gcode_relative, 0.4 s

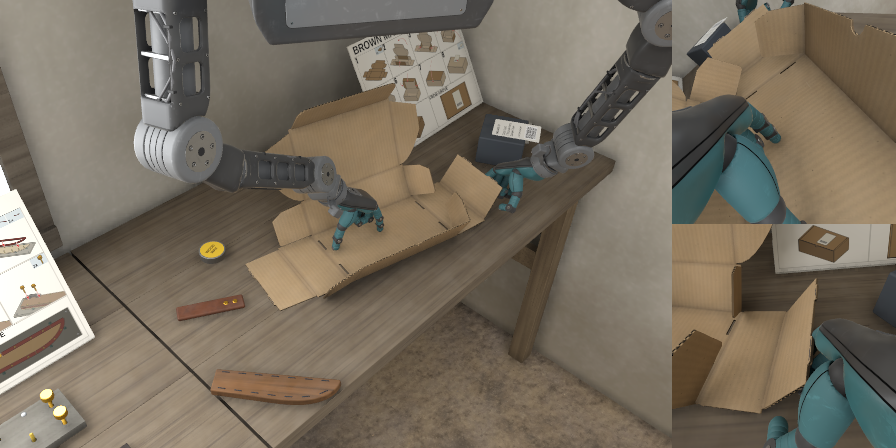R 152 -356 35, -27 48 -84, 96 24 -17, 28, tips 16 17 107, 16 77 108, 6 43 75, -10 40 67. L 138 -49 13, 1 -1 -100, -34 94 -1, 70, tips 15 12 122, 16 -102 125, 6 -43 74, -10 -40 66. Base. Camera -913 240 966, 74 -17 -65, -21 -98 1

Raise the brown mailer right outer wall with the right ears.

T1 G91 G1 X-5.4 Y11.6 Z-27.9 A7.7 B-1.2 C8.9 S28.6
T1 M100 (index) -0.1 0.9 0.1
T2 G91 G1 X0.0 Y0.0 Z0.0 A0.0 B0.0 C0.0 S54.9
T2 M100 (thumb) -0.6 1.3 0.0
